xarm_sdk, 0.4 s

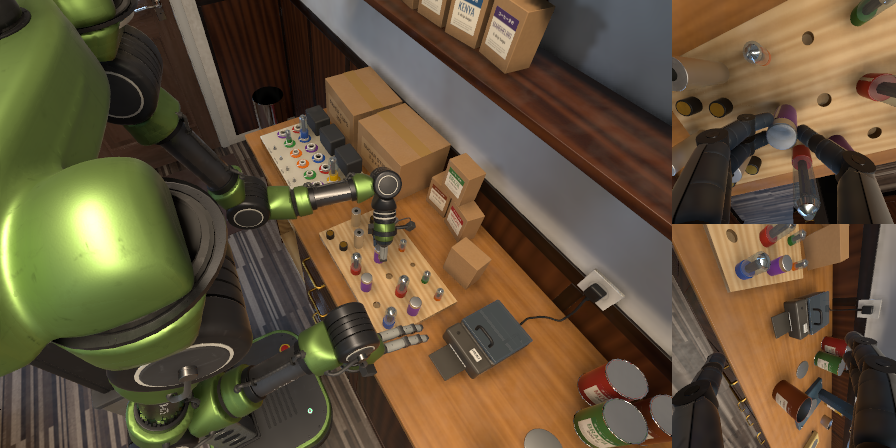R 362 -249 206, 68 -7 -73, 73 -8 68, 126, tips 0 -75 146, 12 74 147, -12 74 147. L 515 44 85, 4 5 -100, -43 -90 -6, 24, tips 0 21 145, 12 -20 146, -12 -20 147. Base. Camera 160 -416 996, 25 53 -81, 90 -44 -2
right.set_servo_cartesian([362.1, -248.6, 206.2, 137.3, -0.1, 84.1])
right.set_gripper_position(850)
right.move_thumb(0.0, -74.9, 145.6)
right.move_index(11.5, 73.7, 146.7)
right.move_middle(-11.5, 73.7, 146.7)
left.set_servo_cartesian([514.8, 43.7, 85.2, -176.5, -0.6, -25.4])
left.set_gripper_position(161)
left.move_thumb(0.0, 20.9, 144.7)
left.move_index(11.5, -19.6, 146.5)
left.move_middle(-11.5, -20.5, 146.7)
base.move(0.0, 0.0, 0.0)

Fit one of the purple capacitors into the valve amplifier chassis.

right.set_servo_cartesian([361.9, -248.7, 206.3, 137.3, -0.1, 84.1])
right.move_index(11.5, 73.6, 146.8)
right.move_middle(-11.5, 73.6, 146.8)
left.set_servo_cartesian([516.2, 51.4, 138.3, -173.6, -11.3, -34.3])
left.set_gripper_position(53)
left.move_thumb(0.0, -9.1, 129.7)
left.move_index(11.5, 4.1, 135.7)
left.move_middle(-11.5, 6.5, 135.7)
base.move(0.1, 0.1, 0.0)
